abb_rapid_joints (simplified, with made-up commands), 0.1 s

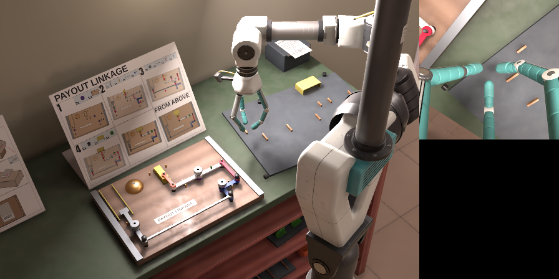R joints 60 61 -67 98 -104 89 -52, 484 -296 103, -1 1 -100, -6 -100 -1, 22, tips 0 -17 200, 15 9 200, -15 8 200. Torso joints 471. Base. Camera -371 800 1395, 49 -53 -70, -76 -65 -4
MoveAbsJ [60.0,60.9,-66.9,98.3,-104.4,88.6,-52.1], v10, fine, tool0;
g_MoveTo 22.0;
Set_thumb [0.0,-17.4,199.7];
Set_index [14.8,9.0,199.5];
Set_middle [-15.4,8.5,199.9];
Set_torso [470.5];
Set_base [0.0,0.0,0.0];

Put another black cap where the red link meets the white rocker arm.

MoveAbsJ [60.7,62.9,-66.0,87.3,-102.9,86.5,-64.0], v500, fine, tool0;
g_MoveTo 21.7;
Set_thumb [0.0,-17.5,199.8];
Set_index [14.8,9.1,199.5];
Set_middle [-15.5,8.6,199.8];
